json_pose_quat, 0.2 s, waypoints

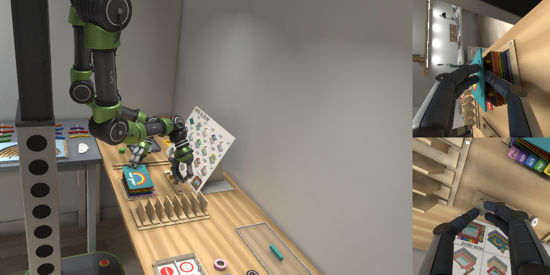R 431 -104 871, 1 0 -100, -50 87 -1, 8, tips 0 -12 145, 12 13 147, -12 13 146. L 257 44 867, -55 -75 -37, 16 34 -93, 3, tips 0 10 145, 12 -10 146, -12 -10 146. Base. Camera -90 -1306 1629, 42 82 -39, 91 -40 12
{"right": {"position": [0.431, -0.104, 0.871], "rotation": [0.003, -0.259, 0.966, -0.002], "gripper": 0.008, "thumb": [0.000, -0.012, 0.145], "index": [0.012, 0.013, 0.147], "middle": [-0.012, 0.013, 0.146]}, "left": {"position": [0.257, 0.044, 0.867], "rotation": [0.197, -0.228, -0.796, 0.525], "gripper": 0.003, "thumb": [0.000, 0.010, 0.145], "index": [0.012, -0.010, 0.146], "middle": [-0.012, -0.010, 0.146]}, "base": [0.000, 0.000, 0.000]}

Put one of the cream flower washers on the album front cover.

{"right": {"position": [0.432, -0.103, 0.878], "rotation": [0.002, -0.259, 0.966, -0.002], "gripper": 0.000, "thumb": [0.000, -0.004, 0.141], "index": [0.012, 0.005, 0.144], "middle": [-0.012, 0.005, 0.143]}, "left": {"gripper": 0.007, "thumb": [0.000, 0.013, 0.146], "middle": [-0.012, -0.011, 0.146]}}
